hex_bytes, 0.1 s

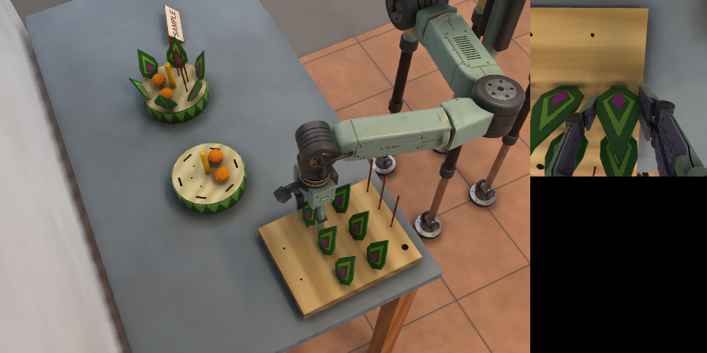R 27 1111 610, -3 100 -1, -43 0 90, 53. Base. Camera 1913, -6 84 54, 100 7 0

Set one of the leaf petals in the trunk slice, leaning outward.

8008008008008008008FE800800800
